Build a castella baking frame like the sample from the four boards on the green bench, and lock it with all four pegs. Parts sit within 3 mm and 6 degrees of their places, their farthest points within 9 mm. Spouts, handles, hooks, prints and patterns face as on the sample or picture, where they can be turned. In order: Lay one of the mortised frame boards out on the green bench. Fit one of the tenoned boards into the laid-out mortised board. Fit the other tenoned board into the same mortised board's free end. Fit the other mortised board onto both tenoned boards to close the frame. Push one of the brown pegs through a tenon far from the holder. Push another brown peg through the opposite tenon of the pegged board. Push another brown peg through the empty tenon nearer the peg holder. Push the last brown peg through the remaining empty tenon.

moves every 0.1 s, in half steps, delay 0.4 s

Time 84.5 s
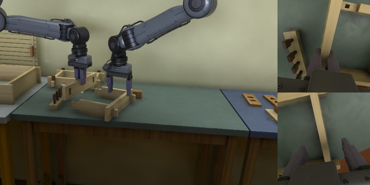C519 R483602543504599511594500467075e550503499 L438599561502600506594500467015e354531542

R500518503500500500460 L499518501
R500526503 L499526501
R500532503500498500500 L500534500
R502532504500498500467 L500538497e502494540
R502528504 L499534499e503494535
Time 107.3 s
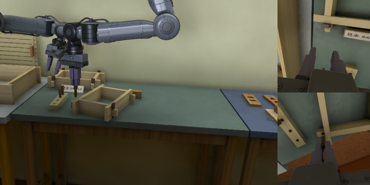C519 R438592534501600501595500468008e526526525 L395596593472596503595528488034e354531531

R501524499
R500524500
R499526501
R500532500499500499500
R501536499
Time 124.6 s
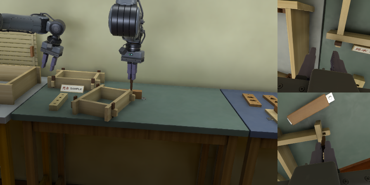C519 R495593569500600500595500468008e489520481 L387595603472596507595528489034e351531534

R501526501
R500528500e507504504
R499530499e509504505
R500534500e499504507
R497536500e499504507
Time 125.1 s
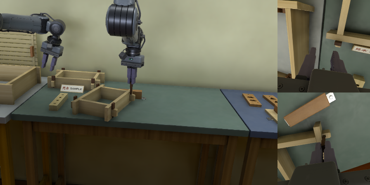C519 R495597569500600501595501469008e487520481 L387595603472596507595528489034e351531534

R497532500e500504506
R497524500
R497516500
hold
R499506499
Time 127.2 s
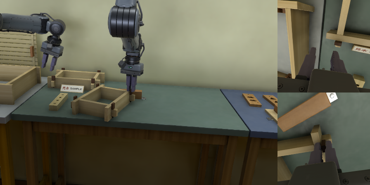C519 R495607569500600501595500468019e489521483 L387595603472596507595528489034e351531534

R501468499 L501480499
R501444499 L500466500
R500426500 L500460500
R500416500 L500458500
R500424500 L500464500
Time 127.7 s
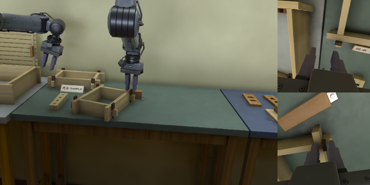C519 R495605569500600501595500468024e489521483 L387594603472596507595528489034e352531533

R500446500 L500474500e528502487
R500470500 L500486500
R500488500 L500494500
hold
hold
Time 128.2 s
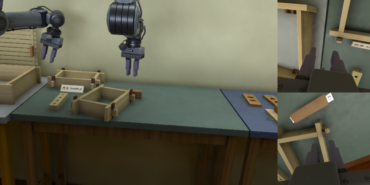C519 R495586569500600501595501468024e488519479 L387584603472596507595528489034e360532527

hold
hold
hold
R501500501
hold
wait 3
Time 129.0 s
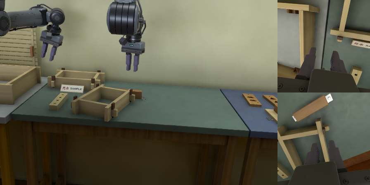C519 R495582569500600501595500468024e488518479 L387582603472596507595528489034e363532526

hold
hold
hold
hold
hold
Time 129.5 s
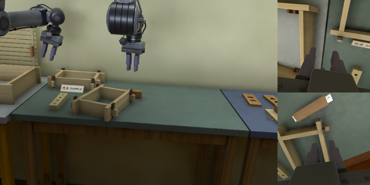C519 R495582569500600501595500468024e488519479 L387582603472596507595528489034e363532526

hold
hold
hold
hold
hold
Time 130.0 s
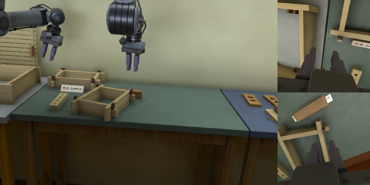C519 R495582569500600501595500468024e488519479 L387582603472596507595528489034e363532526

done
